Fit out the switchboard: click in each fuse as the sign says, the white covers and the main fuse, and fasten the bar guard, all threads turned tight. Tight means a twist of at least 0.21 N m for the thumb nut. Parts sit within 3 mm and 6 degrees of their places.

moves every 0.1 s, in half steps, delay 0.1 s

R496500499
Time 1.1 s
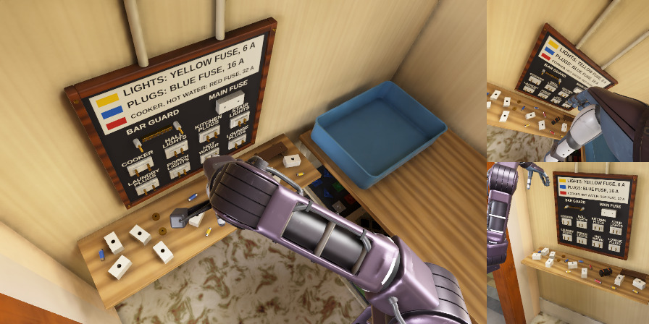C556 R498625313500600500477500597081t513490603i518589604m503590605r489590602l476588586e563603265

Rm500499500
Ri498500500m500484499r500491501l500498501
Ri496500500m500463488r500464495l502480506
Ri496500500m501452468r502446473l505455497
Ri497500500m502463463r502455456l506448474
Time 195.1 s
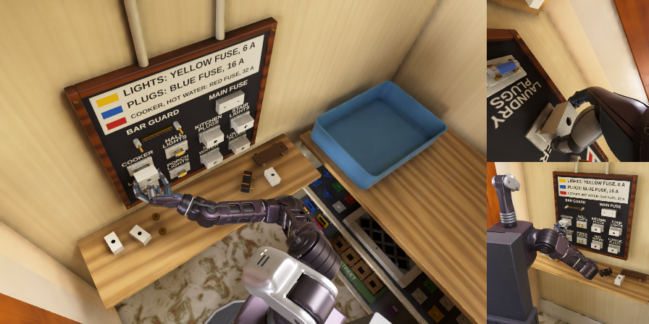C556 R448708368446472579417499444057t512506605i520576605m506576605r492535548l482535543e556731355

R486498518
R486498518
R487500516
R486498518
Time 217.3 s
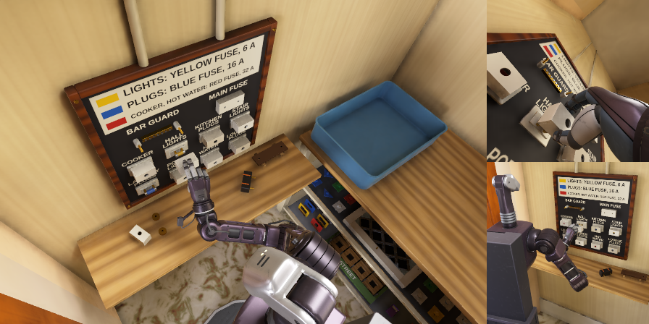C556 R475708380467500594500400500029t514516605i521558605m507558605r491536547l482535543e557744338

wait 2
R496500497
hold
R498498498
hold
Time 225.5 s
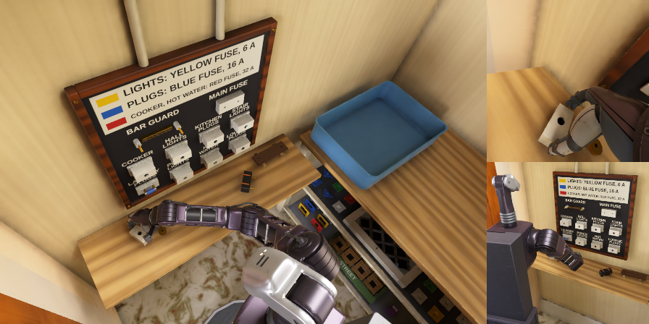C556 R434768349486597479417500556068t513501605i520580605m506583605r492534556l482533550e527733347

R499512496t500505500
R499508496i500495500m500495500
Rt500499500i500501500m500495500
Rm500495500
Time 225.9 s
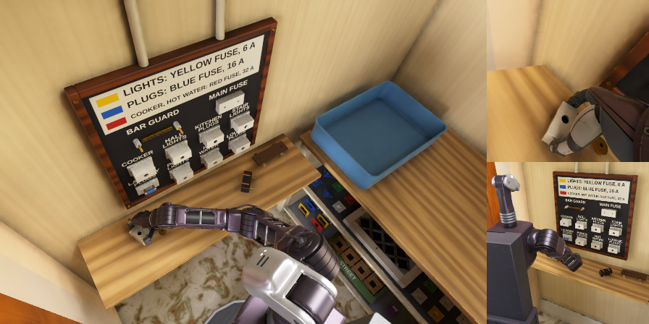C556 R433770349485597479417499556061t513503605i520576605m506577605r492534556l482533550e527733346

Rt500506500i500496500m500498499
Rt501524498i500488500m500492499r500500498l500500498
Rt502539493i499481499m499485498
Rt503541490i499479498m499482497r500500497l501500498
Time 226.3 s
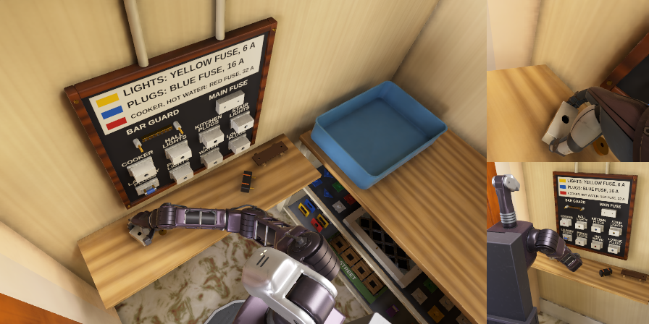C556 R433771349485597479417500556058t513505605i520575605m506576605r492534555l482533549e527734345

Rt503541490i498477498m499480497l501501498
Rm500479496r500500498
Rr500500498l500500498
Rt503540489r500500498l500500498
hold
R500494498m499480496r500500498l500500498
R500482498
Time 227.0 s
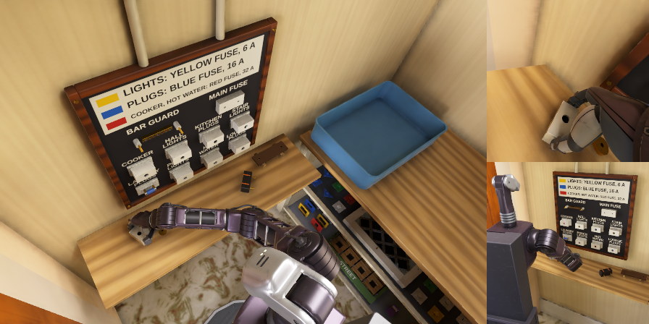C556 R433771349485597479417500556057t513506605i520575605m506575605r492534551l482533546e527734345

R502466500506496501500e503488517
R506458501512492502500r500501498l500501499e506484522
R512456502524486503500
R518462503534478503500
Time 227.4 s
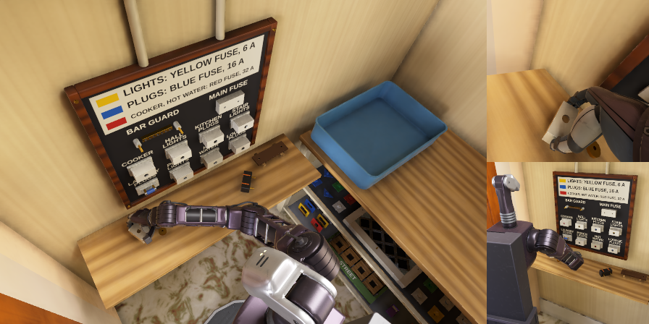C556 R434765349485597483416497554057t513506605i520575605m505575605r492534549l482533544e528732348

R521466506542472504500
R523472507546470503500
R523474507551468502500
R521476508553468502500r500501499l500501499
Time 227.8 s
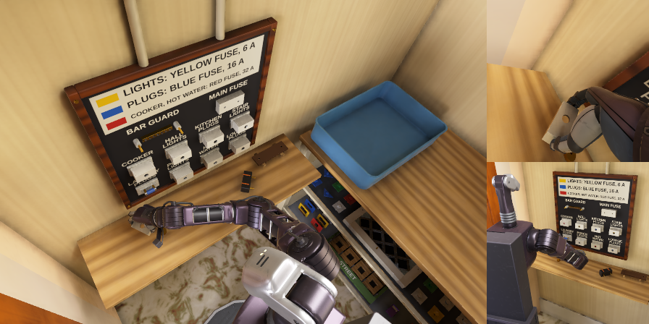C556 R438758351484598508408482535057t513506605i520575605m505575605r492534548l482534544e533729353

R521478508551470502500
R519478506551470500500
R519476508551470498500
R519476508551470498500
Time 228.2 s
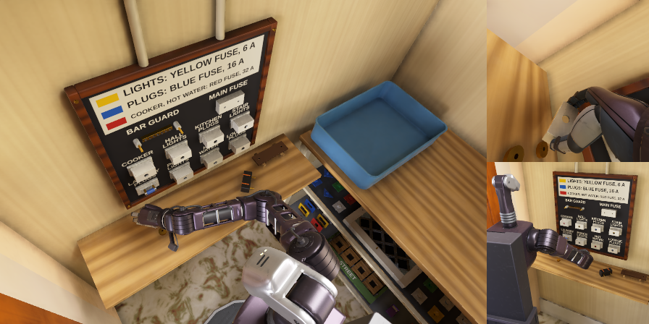C556 R442753355478589539404474505057t513506605i520575605m505575605r492535547l482535543e538727357

R519476506553472498500
R519476506553474500500
R519476506553474500500
R521476508553472500500
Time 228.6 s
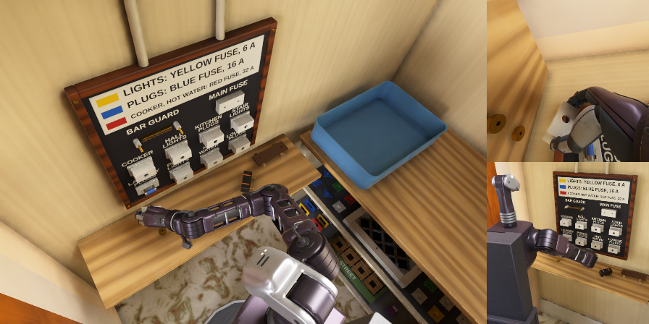C556 R446748357468570564405478476057t513506605i520575605m505575605r492535547l482535543e544723361

R521474508553472500500e534474523
R523474509553474502500e537474521
R521478508546478505500
R512482511536482503500
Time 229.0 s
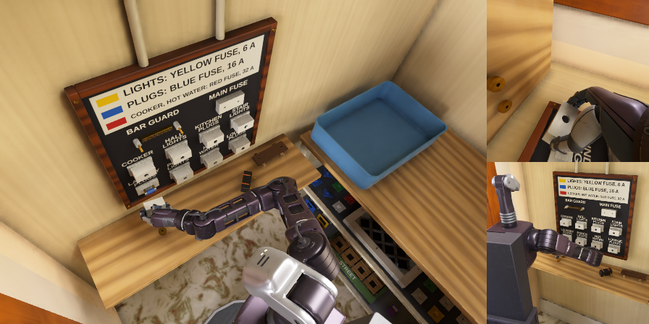C556 R450742360453542578413492452057t513506605i520575605m505575605r492535547l482535543e551719365

R504488513522488502500
R495494513
R494498509
hold
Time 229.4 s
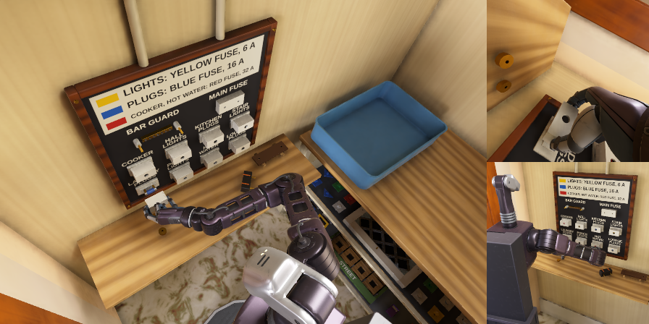C556 R451739363445527579418499443057t513506605i520575605m505575605r492535547l482535543e555716367

hold
R498500498502500500500
hold
hold
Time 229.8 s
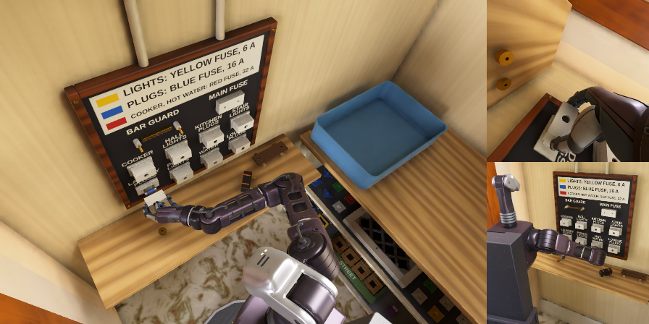C556 R451739363445526580417500444057t513506605i520575605m505575605r492535547l482535543e554716367

hold
R498498502498500498500
R495496507494500497500
R489496514493500495500
R486496518493500495500
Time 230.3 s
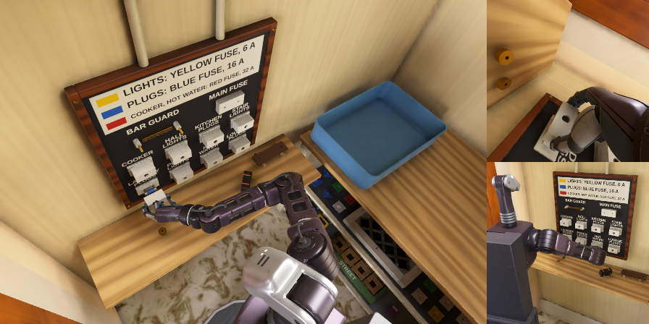C556 R450739364446528579417500444057t513506605i520575605m505575605r492535547l482535543e554715368

R486498518
R486498518
R486498518
R487498516
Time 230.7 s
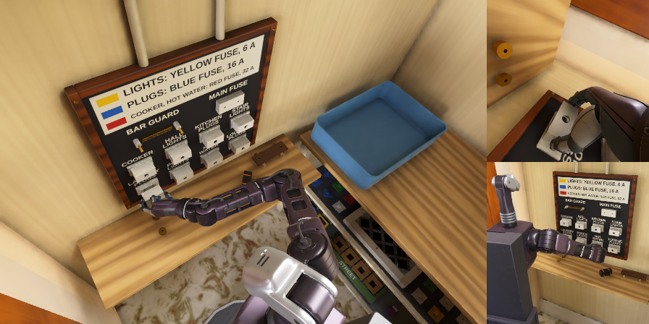C556 R447738368446532578417500444057t513506605i520575605m505575605r492535547l482535543e552713369

R489498516
R488498518
R486500520
R485500524500500500500
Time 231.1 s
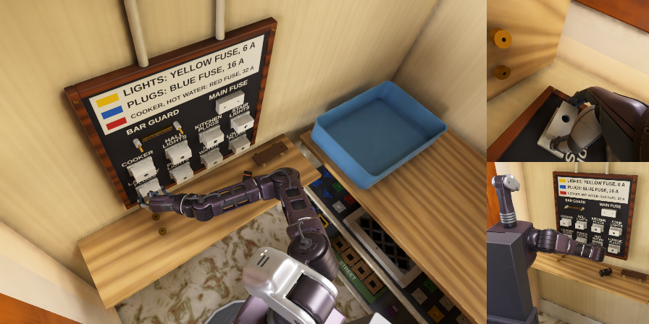C556 R445738371446532578418500443057t513506604i520575605m505575605r492535547l482535543e551712369

R482500527
R482500529
hold
R484502528
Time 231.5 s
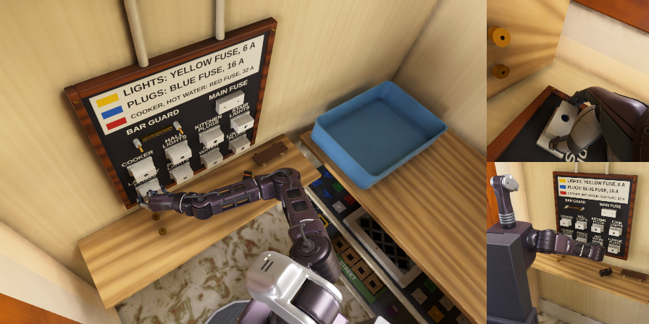C556 R444738372445532577418500442057t514505604i521574605m506574604r492535547l482535543e550712369

hold
hold
R490502518t500522498i499489500m499490499
R496502509t501500500i500500501m500499500
R502502502t500498500i500502500m500502500
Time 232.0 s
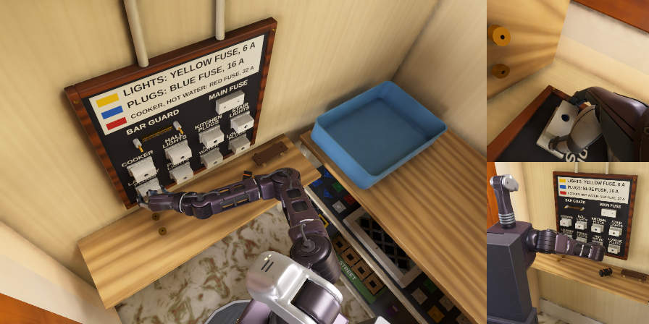C556 R444738372445532577418500442057t514505604i521575605m506575604r492535547l482535543e550712369

R505502493t500496500i500504500m500504500
R512500482t499488499i500509500m500509501r500500501l500500501
R517500475i499510499m499512500r500499505l501497503
R530504473496504497500t499494500i499506500m499507501r500499504l500499503e518498501
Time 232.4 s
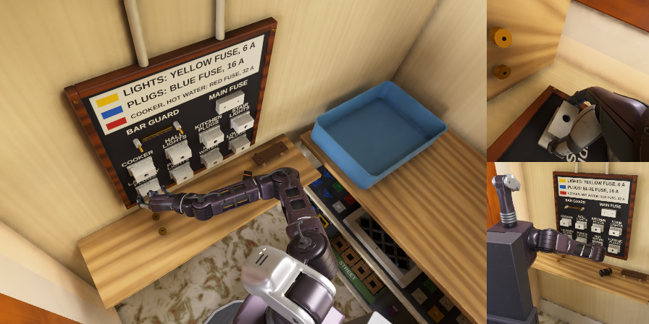C556 R445738371446532578418500443068t514500604i521580606m506580605r492535547l482535543e551713369

R545514478491508492500t499500500i499498500m499499500l500498505
R563526492484514487500i500497500r500500502
R576536509477518483500t499502501l501499503
R591542526470522478500
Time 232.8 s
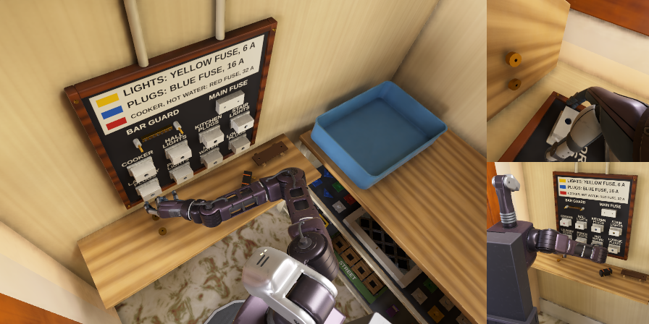C556 R455742368452539578415501448077t513494604i520584606m505584605r492534551l482533548e556712369

R602546540464526475500r500500502l501500502
R609544548462528474500t500501500l500500501
R610538552460528476500
R611530556459530482500r500500502
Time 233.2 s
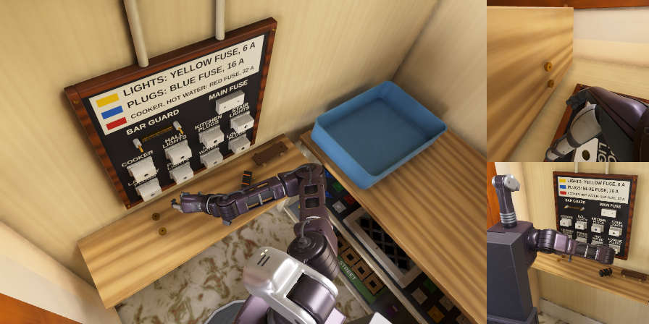C556 R476751375474564572407504463076t513495605i520583605m505583605r492534554l482533550e570705371

R612524561460532486500
R612518565461534492500
R611512567460536496500
R611510570461540501500
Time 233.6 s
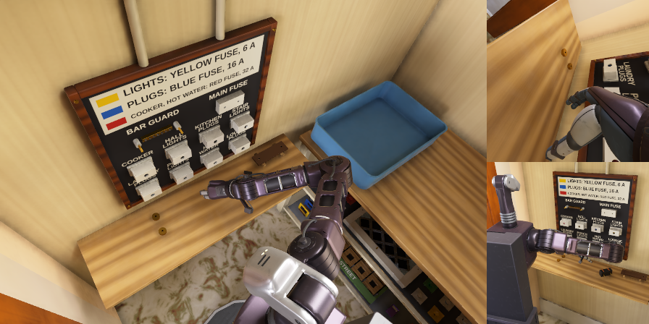C556 R500758387495584554402506483075t513495605i520583605m505583605r492534555l482532550e586693369

R607510570462542505500
R589514558470536506500
R561518541480526506500
R531520520489514504500
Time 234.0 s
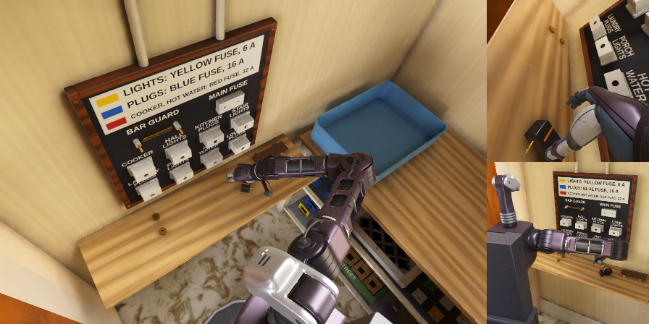C556 R522761400504595530400501509075t513495605i520583605m505583605r492534556l482532550e596683365

R509516506
R498510498
hold
R499500496
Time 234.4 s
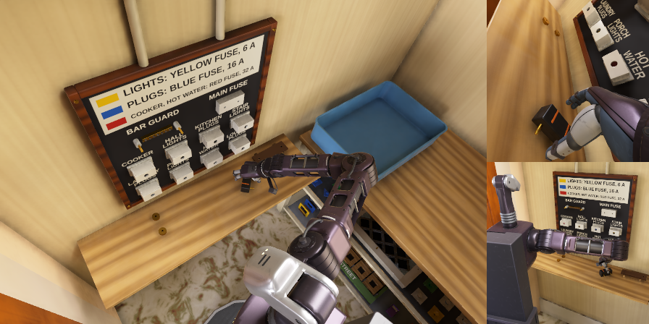C556 R526764403504597525401500515075t513495605i520583605m505583605r492534556l482532550e596683365

hold
hold
hold
R498504500t500505500i500495500m500495500
R498510502
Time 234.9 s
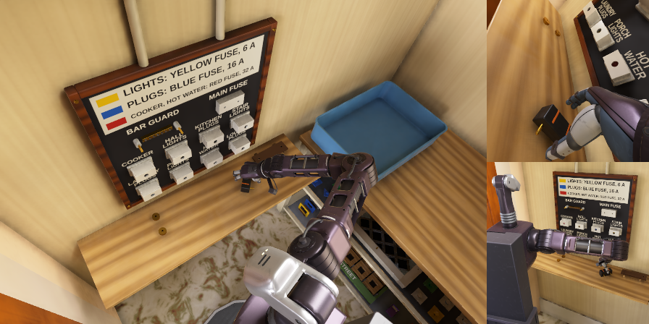C556 R526764403504597525401500515075t513495605i520583605m505583605r492534556l482532550e596683365

R497518504m500495500
R497520506500502500500t500504500i500496500m500495500
R497520504t500504500i500496500m500495500
R500518502t500504500i500496500m500495500
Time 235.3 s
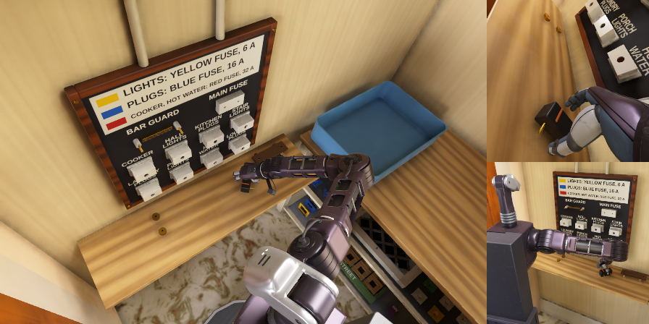C556 R526768404504597525401500516063t513501605i520577605m505577605r492534556l482532550e595685366

R500512502t500504500i500496500m500495500
R500508500t500504500i500496500m500495500
Rt500504500i500496500m500495500
Rt500504500i500495500m500495500
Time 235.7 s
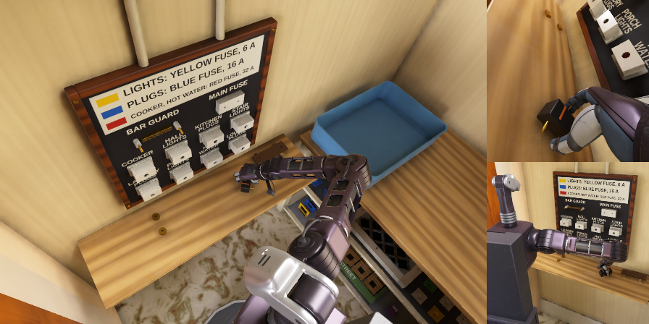C556 R526770405504597525401500516053t513506605i520572605m505571605r492534556l482532550e594687366

Rt500504500i500495500m500495500
Rt500504500i500495500m500495500
Rt500504500i500495500m500495500
Rt500504500i500495500m500495500
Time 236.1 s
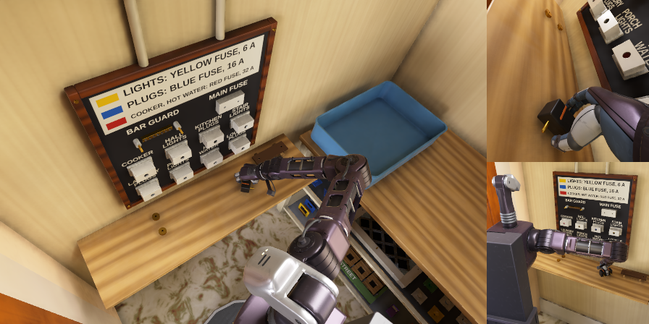C556 R526770405504597525401500516042t513510605i520566605m505565605r492534556l482532550e594687366

Rt500504500i500495500m500495500
Rt500504500i500495500m501500500
Rt500504500i500495500m500501500
Rt500505500i500494500
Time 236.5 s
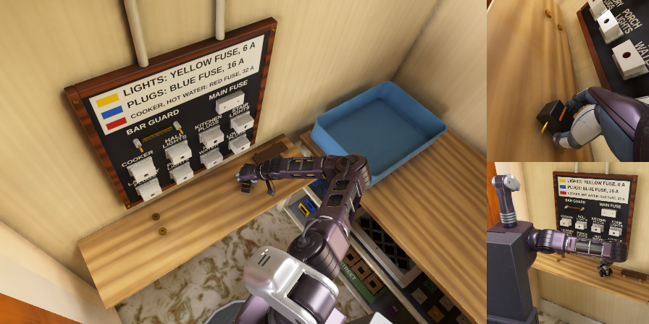C556 R526770405504597525401500516033t513515605i520560606m505561605r492534556l482532550e594687366

Rt500501500i500499500m500499500
Rt501516497i499492498m500491498r500500499l500501499
Rt503531490i498485495m500484495r499500497l500500498
Rt505540482i498479492m499481492l501500498
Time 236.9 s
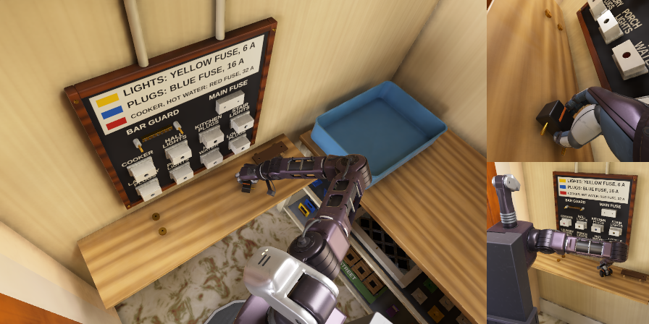C556 R526770405504597525401500516030t513517605i520559606m505559605r492534555l482533549e594687366

Rm499483493l501500498
Rt505540482i497477492m499481492r500500498l501501498
Rr500500498
R498492498r500500498l500500498
R498480498502500500500
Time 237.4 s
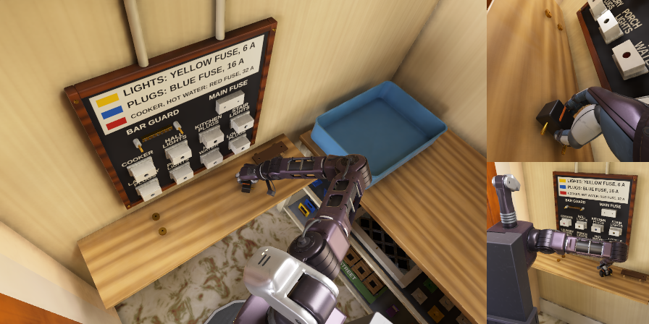C556 R526770405504597525401500516028t513518605i521558606m506558605r491534552l483534547e594687366

R498470502507496503500t505540481r500500498l500500498
R497466506515492507500
R495472505516490511500
R495484503516488511500r500501498l500501499
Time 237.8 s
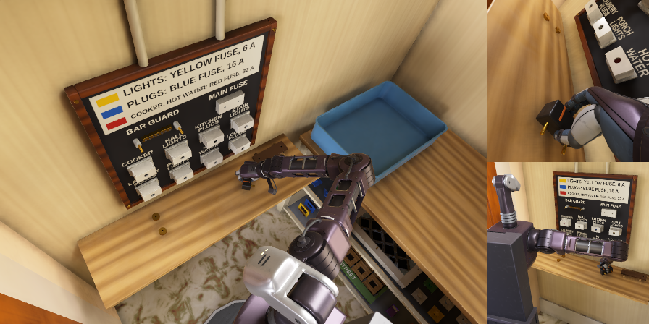C556 R526765406501595530401497513028t513518605i520558606m506558605r492534550l482533545e595685365

R497496504514488511500
R495500503515488509500
R496500501515488509500
R494502497518478512500e505514493
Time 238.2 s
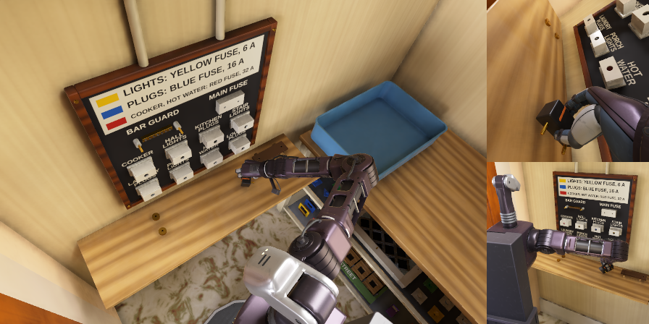C556 R525764408491591540401488504028t513518604i520558606m506559605r492535548l482534544e597684365

R497504493521466516500e511524488
R498504491518456514500
R499504485511450506500
R497500483506446499500
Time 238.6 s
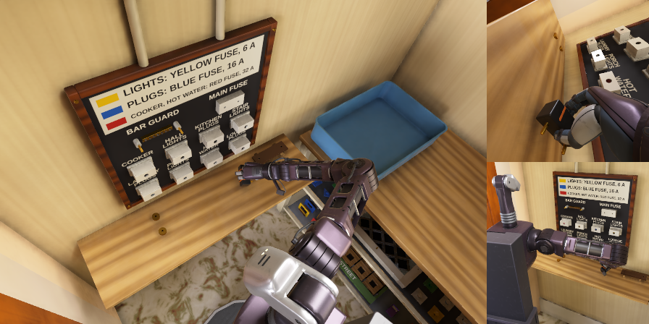C556 R524764407472584547404480480028t513518604i520558606m506559605r492535548l482534544e598688363

R500500478502442490500
R502498478499442484500
R504498480496446479500
R503498482495448475500
